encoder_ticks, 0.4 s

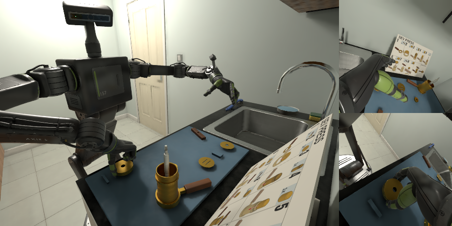R joints 90 66 -109 116 116 -51 -64, 346 -191 31, 0 0 -100, -15 99 0, 64, tips 15 7 125, 24 85 126, 6 86 125, -10 40 60, -21 39 55. L joints 78 58 -76 87 -50 35 -157, 583 169 235, -7 -90 -43, -100 7 0, 96, tips 15 12 123, 21 -106 124, 4 -106 125, -13 -107 122, -28 -104 102. Torso joints 474. Base. Camera 743 -488 420, -49 79 -37, 85 52 -3
3072,2795,807,3373,3364,1467,1325,64,15,7,125,24,85,126,6,86,125,-10,40,60,-21,39,55,2937,2709,1186,3039,1482,2446,265,96,15,12,123,21,-106,124,4,-106,125,-13,-107,122,-28,-104,102,474,0,0,2048

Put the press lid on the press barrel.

3132,2775,876,3323,3435,1358,1337,49,17,40,119,23,68,124,6,71,122,-10,41,58,-21,40,53,2937,2708,1186,3038,1482,2446,264,96,15,12,123,21,-106,124,4,-106,125,-13,-107,122,-28,-104,102,474,0,0,2048
